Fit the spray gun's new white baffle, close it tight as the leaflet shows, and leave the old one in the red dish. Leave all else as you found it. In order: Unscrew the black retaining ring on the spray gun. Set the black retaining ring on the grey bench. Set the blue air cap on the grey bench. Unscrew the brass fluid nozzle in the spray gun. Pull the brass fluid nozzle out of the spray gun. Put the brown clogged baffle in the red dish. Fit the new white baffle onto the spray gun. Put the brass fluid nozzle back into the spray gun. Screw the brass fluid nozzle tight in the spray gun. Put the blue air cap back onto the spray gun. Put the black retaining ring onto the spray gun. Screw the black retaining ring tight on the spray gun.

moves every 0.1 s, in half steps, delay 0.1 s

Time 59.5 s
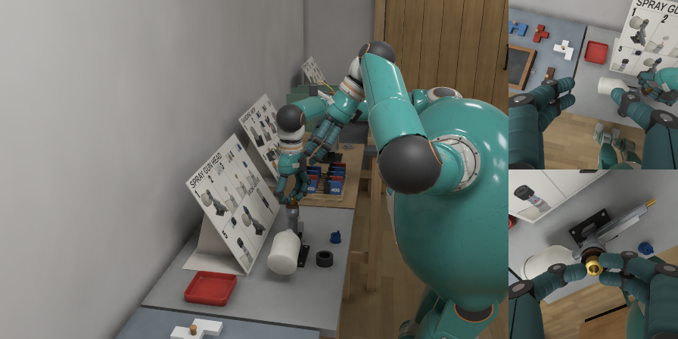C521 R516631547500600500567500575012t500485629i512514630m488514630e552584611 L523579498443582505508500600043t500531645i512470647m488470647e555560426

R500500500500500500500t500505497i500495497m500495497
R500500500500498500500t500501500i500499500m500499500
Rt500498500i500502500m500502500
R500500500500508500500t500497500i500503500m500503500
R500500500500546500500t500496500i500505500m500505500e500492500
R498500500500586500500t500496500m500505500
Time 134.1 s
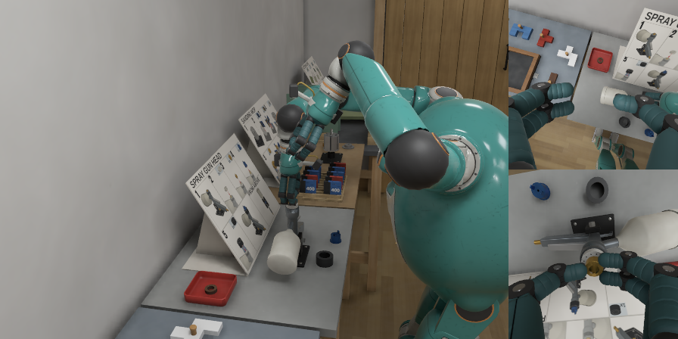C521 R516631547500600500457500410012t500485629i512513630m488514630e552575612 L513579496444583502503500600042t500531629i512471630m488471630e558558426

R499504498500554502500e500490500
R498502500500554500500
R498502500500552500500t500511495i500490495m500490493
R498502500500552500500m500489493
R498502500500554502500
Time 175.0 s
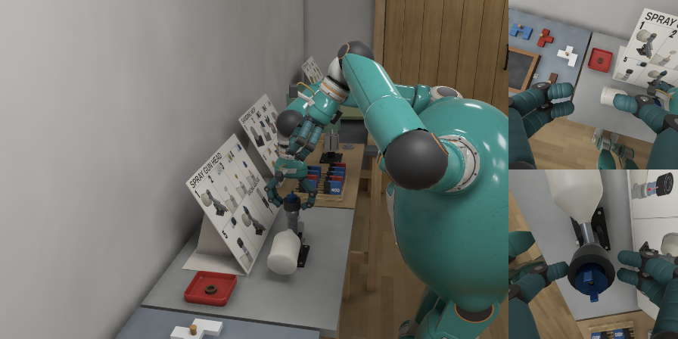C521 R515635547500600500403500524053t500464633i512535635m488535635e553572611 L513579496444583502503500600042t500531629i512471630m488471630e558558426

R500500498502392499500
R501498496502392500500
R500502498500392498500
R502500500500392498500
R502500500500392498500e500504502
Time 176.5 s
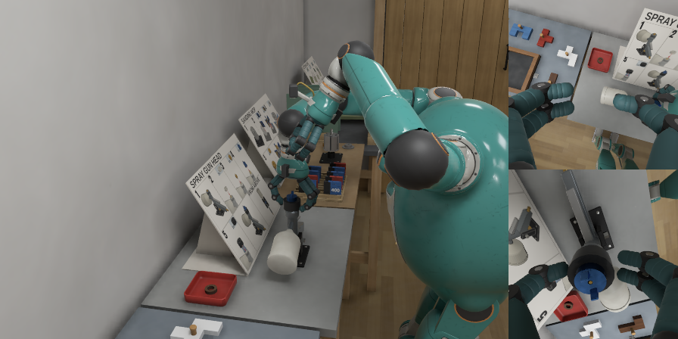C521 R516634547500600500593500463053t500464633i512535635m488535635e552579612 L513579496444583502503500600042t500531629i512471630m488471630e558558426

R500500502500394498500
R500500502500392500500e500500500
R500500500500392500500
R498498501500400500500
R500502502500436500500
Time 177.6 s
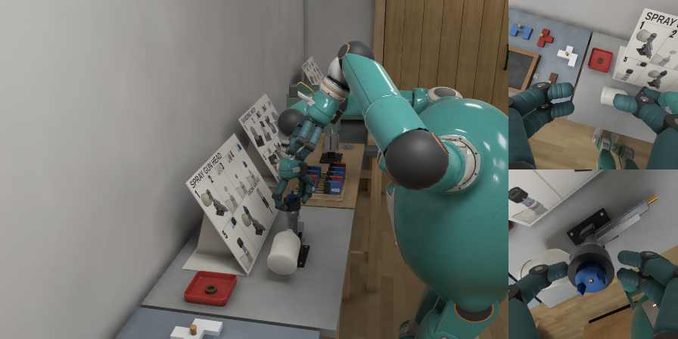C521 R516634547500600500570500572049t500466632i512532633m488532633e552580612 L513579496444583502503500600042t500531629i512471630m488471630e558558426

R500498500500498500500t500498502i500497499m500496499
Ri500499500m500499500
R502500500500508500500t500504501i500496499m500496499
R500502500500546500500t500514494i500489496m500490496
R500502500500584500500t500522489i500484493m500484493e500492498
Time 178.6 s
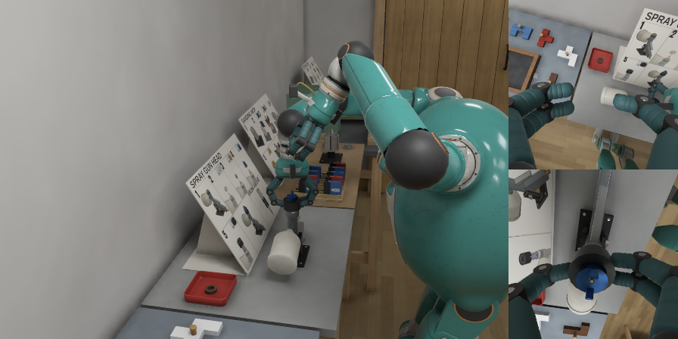C521 R516634547501600500598500478039t500470631i512526630m488526630e552579611 L513579496444583502503500600042t500531629i512471630m488471630e558558426

R500500498500606502500t500514494i500489497m500489497
R498500500500608502500t500512494i500490497m500490497e502492500
R498500500500608502500t500514493i500489496m500489496
R498500500500608502500t500521489i500484493m500484493
R498500500500608502500i500483493m500483493e500490498
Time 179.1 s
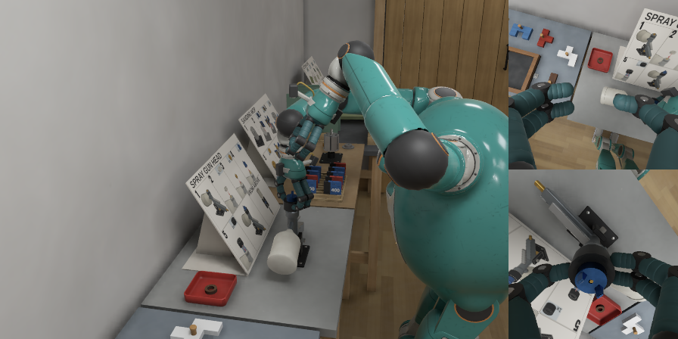C521 R516634546501600500535499406039t500469631i512525630m488526630e552577611 L513579496444583502503500600042t500531629i512471630m488471630e558558426

R498500500501608502500
R498500500502608500500t500520490i500484494m500484494
R498500501500608500500t500516492i500487495m500487495e501490496
R498500501500608500500t500520490i500484494m500484494
R498500501502608500500t500521489i500483493m500483493
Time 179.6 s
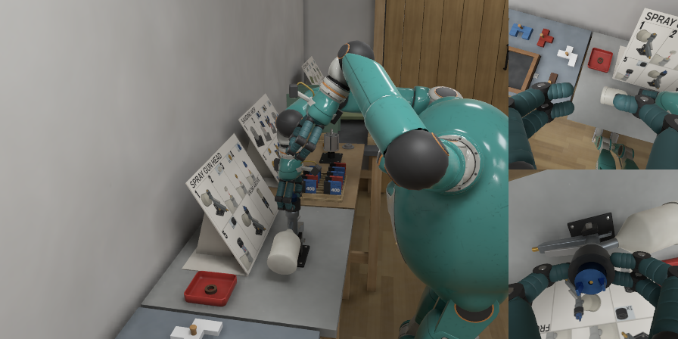C521 R515634546500600499440499420039t500469631i512525630m488525630e553575611 L513579496444583502503500600042t500531629i512471630m488471630e558558426

R498502501502608500500e501488496
R498502501500608500500
R500502502500608500500
R500502502500608500500e502488499
R500502502500608500500
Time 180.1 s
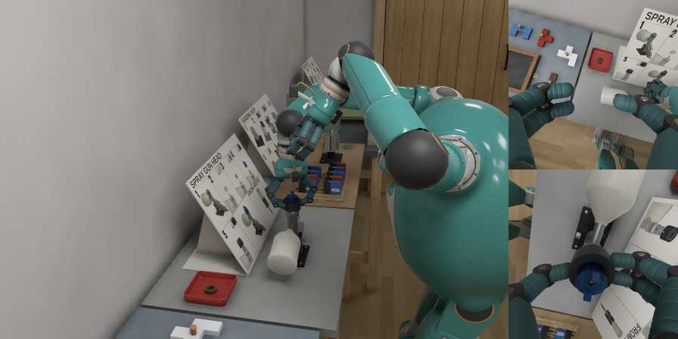C521 R515634547500600500400500506039t500469631i512525630m488525630e553572611 L513579496444583502503500600042t500531629i512471630m488471630e558558426

R499502504500608500500
R499502504500608500500e502486499
R500502502500608500500
R500502502500608500500
R501502502498608501500e504486499
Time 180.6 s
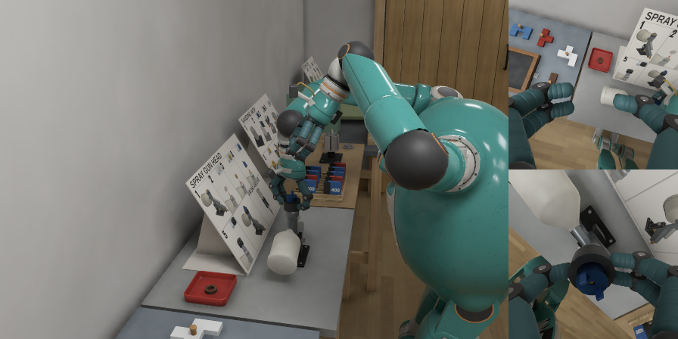C521 R516634547500600500452500588038t500469631i512525630m488525630e553568610 L513579496444583502503500600042t500531629i512471630m488471630e557559426

R501502502498600501500t500518492i500486494m500485494
R500502502500564500500t500514494i500489496m500488495
Rt500519491i500485493m500484493
R500502502500504500500t500521490i500483493m500483492
Ri500483492
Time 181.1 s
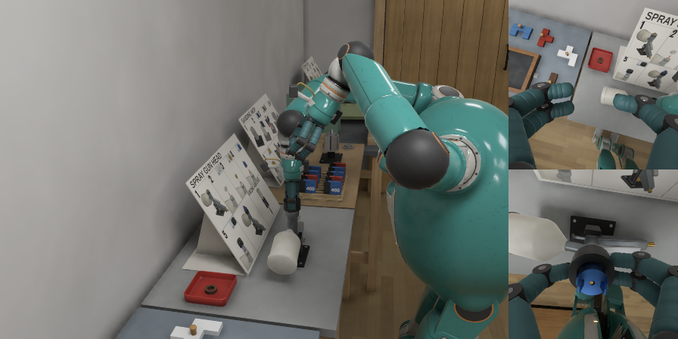C521 R516635547500600501508499600039t500469631i512525630m488525630e554566610 L513579496444583502503500600042t500531629i512471630m488471630e558558426

hold
Rt500517493i500487495m500487495
R500502502498498500500t500506498i500495498m500495498
Rt500499501i500501500m500501500
Rt500498503i500502500m500502500
R500502500500494500500t500498505i500504500m500504500
R500502500500456500500t500498506i500504500m500504500
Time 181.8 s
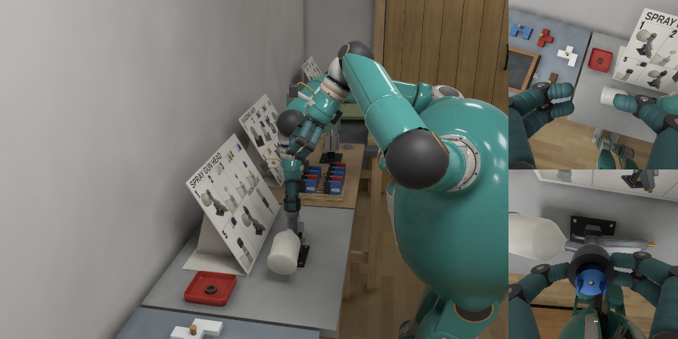C521 R516635547500600500507500600043t500466633i512526630m488527630e554567610 L513579496444583502503500600042t500531629i512471630m488471630e558558426

R498500500500416498500
R498498500500396498500t500500502e496510501
R499500498500392500500t500501498i500505504m500505504
R499500498500392500500t500500496
R499498498500392500500t500500496
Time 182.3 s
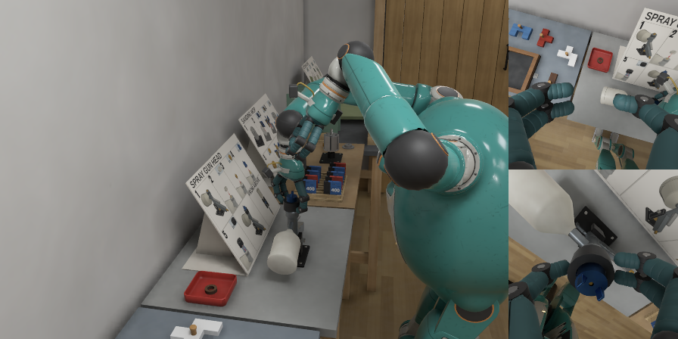C521 R515635547500600500433500574049t500465636i512532632m488532632e553570611 L513579496444583502503500600042t500531629i512471630m488471630e557559426

R500500498502392500500e499508498
R500500498502392499500
R500500498500392498500
R500502498500392498500t500499500
R500500498500392500500e500506500
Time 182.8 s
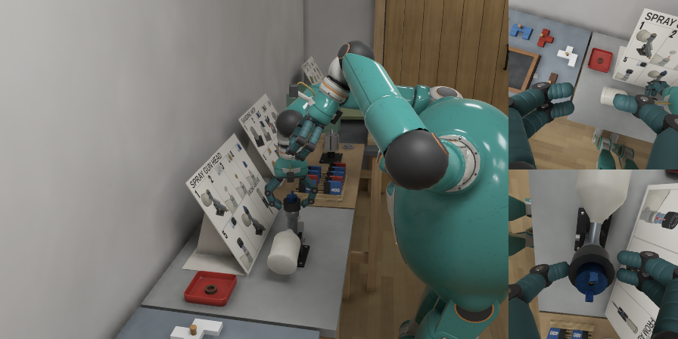C521 R515635547500600500401500483052t500465633i512534634m488534634e552574611 L513579496444583502503500600042t500531629i512471630m488471630e558558426

R500500498500394500500
R500500498500392498500
R502502499502392499500
R500498500502392500500e498504500
R502500500500392500500
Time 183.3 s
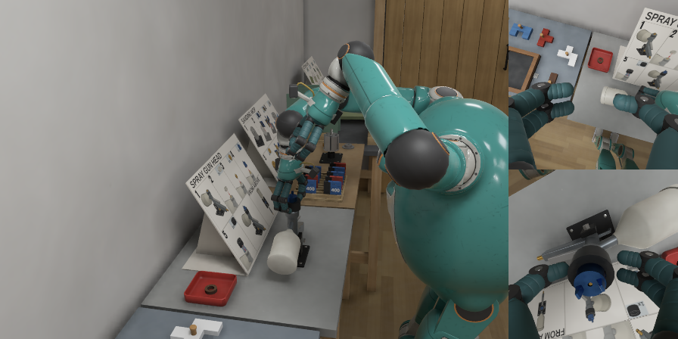C521 R516635546500600500461500408052t500464633i512534634m488534634e552576611 L513579496444583502503500600042t500531629i512471630m488471630e558558426

R502500500500394498500
R502500500500394498500
R502500500502392500500e500502500
R502500500502392500500
R500498500500392500500
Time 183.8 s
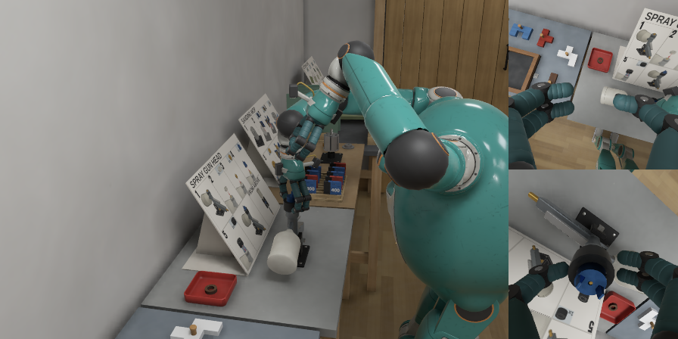C521 R516635546500600500556500417052t500464633i512534634m488534634e552578612 L513579496444583502503500600042t500531629i512471630m488471630e558558426

R502500500500392498500
R501500502502392499500e500502502
R500500502502392499500
R500500502500392500500
R500500502500394500500
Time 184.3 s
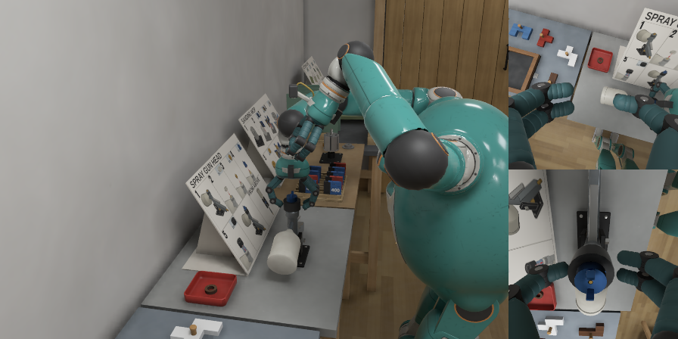C521 R516634547500600500600500502052t500464633i512534634m488534634e552580612 L513579496444583502503500600042t500531629i512471630m488471630e558558426

R500500502500392500500e500500500
R500500500500400498500
R498500500500436500500
R500500500500476500500
hold
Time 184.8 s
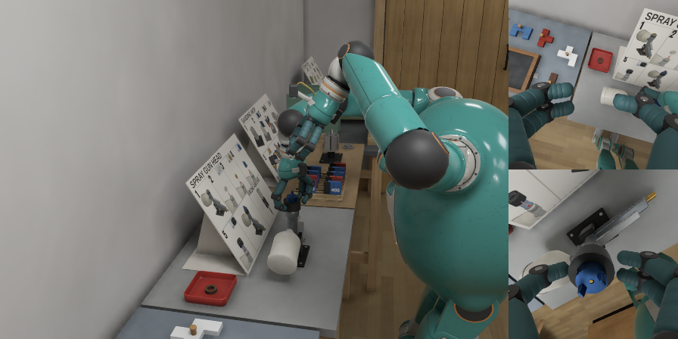C521 R516635547500600500569500572052t500464633i512534634m488534634e552580612 L513579496444583502503500600042t500531629i512471630m488471630e558558426

hold
R500502502500502500500t500503497i500496497m500496497
Rt500505496i500495497m500495497
R498502500500500500500
R500500500500498500500t500498501i500497499m500496499
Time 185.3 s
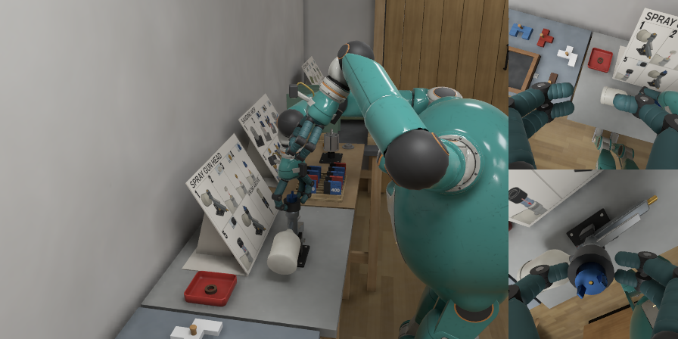C521 R516635547500600500569500572045t500467630i512530631m488530631e552580612 L513579496444583502503500600042t500531629i512471630m488471630e558558426

Rt500498502m500498499
R500498500500508500500t500504500i500496498m500496498
R500500500500546500500t500514495i500489496m500490496
R500500498500586500500t500521490i500484493m500485494
R502500499500604500500t500521490i500485494m500485494e500492500
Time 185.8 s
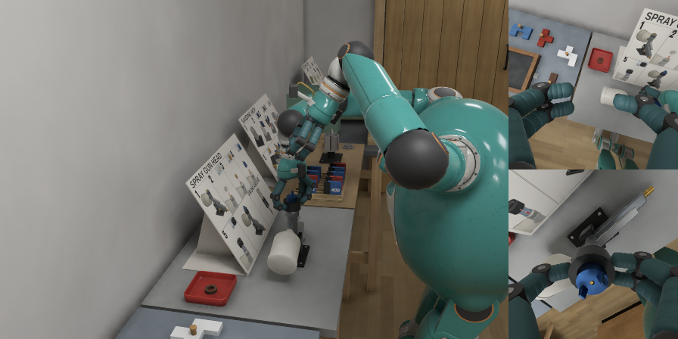C521 R516635547500600500589500546039t500469631i512526629m488526629e552580612 L513579496444583502503500600042t500531629i512471630m488471630e558558426

R500500498500606502500t500522489i500482494m500483494
R500500498500608502500t500519491i500484495m500484495
R500500498500608502500t500517491i500485495m500486495e502492500
R499500498500608502500t500516492i500487496m500488496
R498502500500608502500t500520489i500484493m500484494
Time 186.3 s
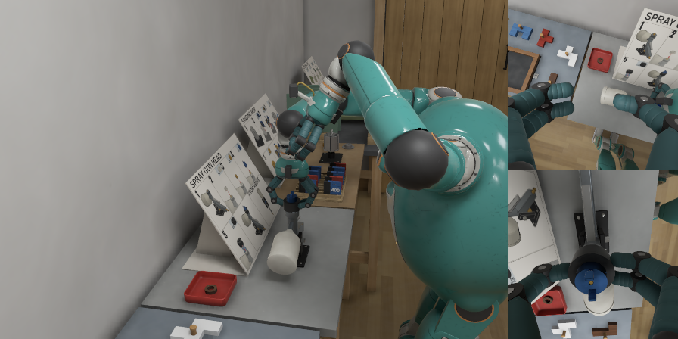C521 R516635547501600500587500451039t500469631i512525630m488525630e552578611 L513579496444583502503500600042t500531629i512471630m488471630e558558426

R498502500500608502500t500521489i500483493m500483493e500494500
R498502500500608502500t500522489
R498502500501608502500
R498502500501608502500e501490496
R498502500501608502500
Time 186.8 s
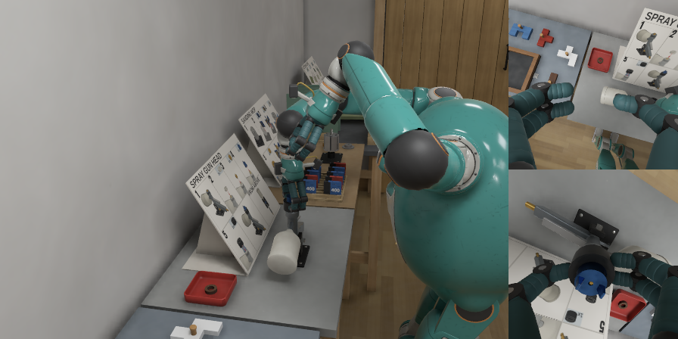C521 R516635546500600500506500400039t500469631i512525630m488525630e552577611 L513579496444583502503500600042t500531629i512471630m488471630e558558426

R498502501500608502500
R498502501500606500500e500490498
R498502501500608500500
R498502501502608500500t500518491i500485494m500485494
R498502501502608500500t500520489i500483493m500484493e501490496
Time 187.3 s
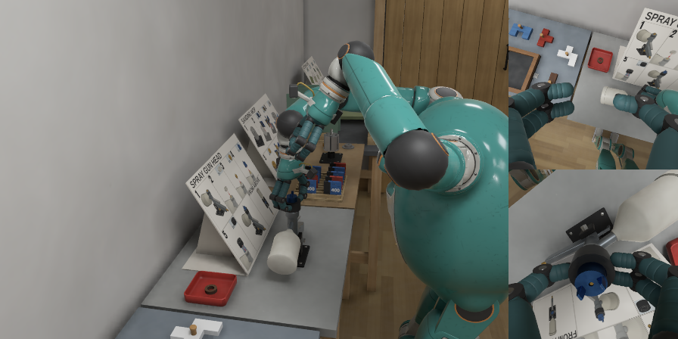C521 R515635547500600499419499441039t500469631i512525630m488525630e552575611 L513579496444583502503500600042t500531629i512471630m488471630e557558426

R497502503500608500500t500517492i500486495m500486495
R497502503500608500500t500520489i500483493m500484493
R499502504500610500500t500521489m500483493e503488497
R499502504500608500500t500522489
R499502504500608500500
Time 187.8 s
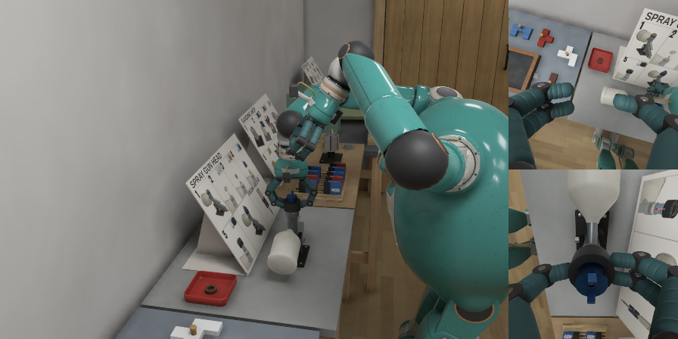C521 R515635547500600500407500536039t500469630i512525630m488525630e553572611 L513579496444583502503500600042t500531629i512471630m488471630e558558426

R499502504498608500500e502486499
R499502504498608500500
R501502502500608500500
R501502502500608500500
R501502502500600500500e502484499
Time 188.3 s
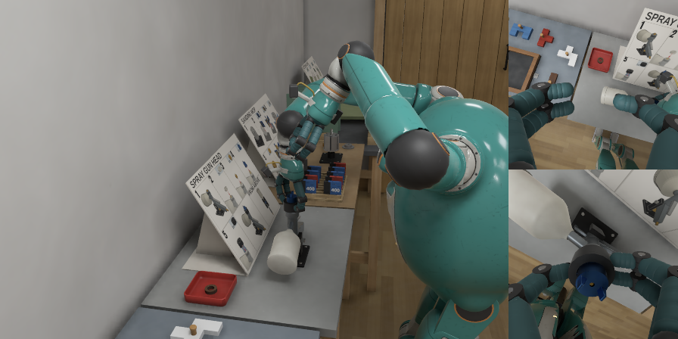C521 R516635547500600500480500598039t500469631i512525630m488525630e554569610 L513579496444583502503500600042t500531629i512471630m488471630e558558426

R501502502498564500500
R500502502
R500502502500504500500
hold
hold
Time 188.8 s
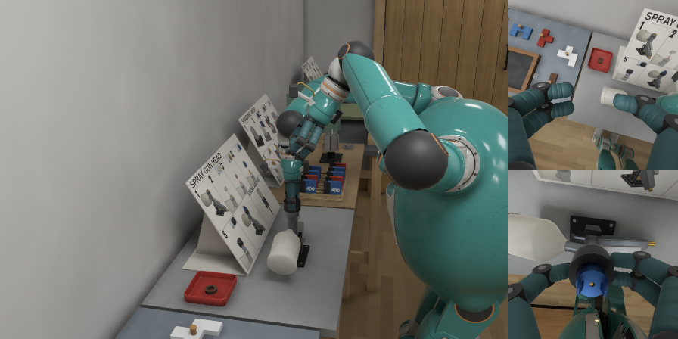C521 R516635547500600500509499600039t500469631i512525630m488525630e554567610 L513579496444583502503500600042t500531629i512471630m488471630e557559426

Rt500517493i500486495m500487495
Rt500506498i500495499m500495499
Rt500499501i500501500m500501500
R500502502500492500500t500498503i500502500m500502500
R500502502500456500500t500498505i500504500m500504500
R498502501500418500500t500498506i500504500m500504500
R498500500500400500500
R498500500500396500500e500510502
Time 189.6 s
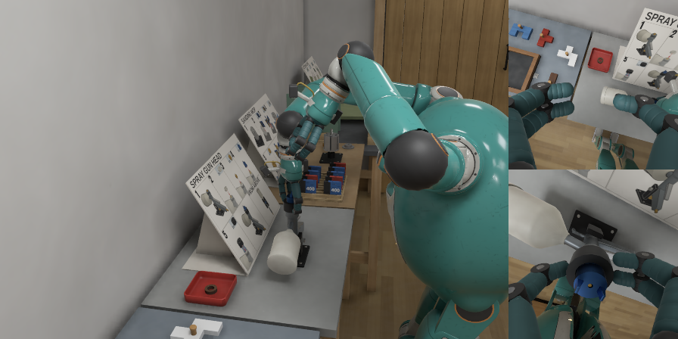C521 R515635547500600500460500592048t500464637i512530630m488529630e553570611 L513579496444583502503500600042t500531629i512471630m488471630e557559426

R500500498500396498500t500501500
R499498498500398498500t500500499i500504503m500504503
R499502498500396498500i500504504m500504504
R499500498500396500500t500500496m500504503
R500498498500396500500e498504500
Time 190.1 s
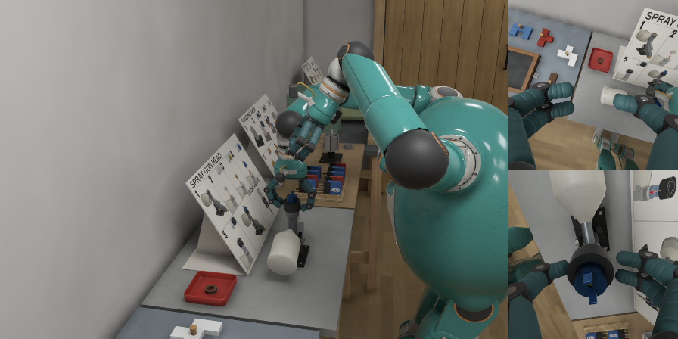C521 R515635547500600500402500520052t500465636i512534634m488534634e553573611 L513579496444583502503500600042t500531629i512471630m488471630e558558426

R500500498500398498500
R500500498500398498500
R500500498500396500500
R500500500502396500500
R502500499502398500500i500501500e500502498
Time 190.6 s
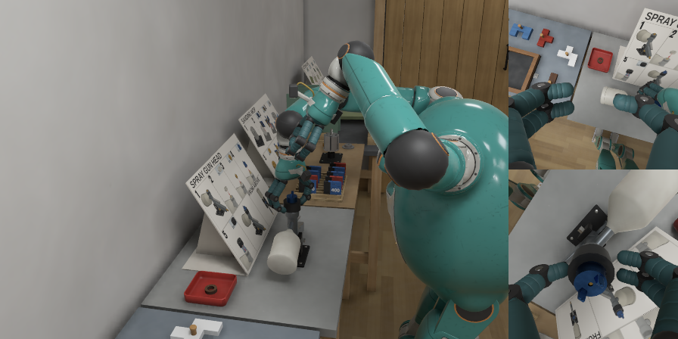C521 R515635547500600500427500431052t500465633i512534634m488534634e552576611 L513579496444583502503500600042t500531629i512471630m488471630e558558426

R502500499500398498500
R500498500500396498500
R500502500500396498500
R502500500500398500500e498502501
R502500500500396500500
